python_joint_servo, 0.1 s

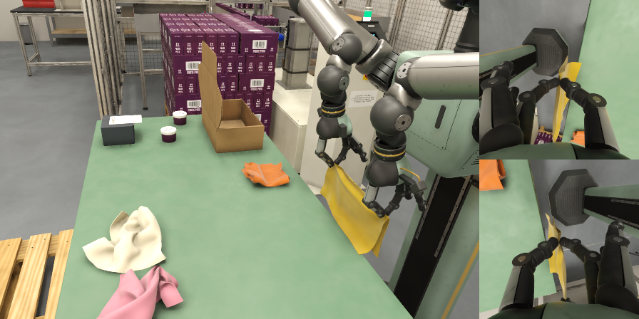R joints 128 22 -108 128 -61 36 19, 332 -55 127, -20 1 -98, -98 2 20, 0, tips 0 -10 145, 23 84 143, 0 7 146, -23 79 145. L joints 134 40 -117 136 -69 37 2, 332 174 126, -21 1 -98, 98 -1 -21, 0, tips 0 10 145, 23 -78 145, 0 -6 146, -23 -77 145. Torso joints 654. Base. Camera 836 689 587, -26 -84 -48, -96 27 4
right.servo_j([2.239, 0.389, -1.891, 2.238, -1.066, 0.636, 0.340])
right.gripper.move(0.000)
right.move_thumb(0.000, -0.010, 0.145)
right.move_index(0.023, 0.084, 0.143)
right.move_middle(0.000, 0.007, 0.146)
right.move_ring(-0.023, 0.079, 0.145)
left.servo_j([2.332, 0.697, -2.035, 2.372, -1.201, 0.640, 0.040])
left.gripper.move(0.000)
left.move_thumb(0.000, 0.010, 0.145)
left.move_index(0.023, -0.078, 0.145)
left.move_middle(0.000, -0.006, 0.146)
left.move_ring(-0.023, -0.077, 0.145)
torso.move(0.654)
base.move(0.000, 0.000, 0.000)

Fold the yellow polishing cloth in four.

right.servo_j([2.218, 0.393, -1.902, 2.255, -1.060, 0.605, 0.344])
right.move_thumb(0.000, 0.018, 0.128)
right.move_index(0.023, 0.089, 0.140)
right.move_middle(0.000, -0.031, 0.118)
left.servo_j([2.304, 0.692, -2.036, 2.385, -1.185, 0.606, 0.062])
left.move_thumb(0.000, -0.017, 0.129)
left.move_middle(0.000, 0.034, 0.118)
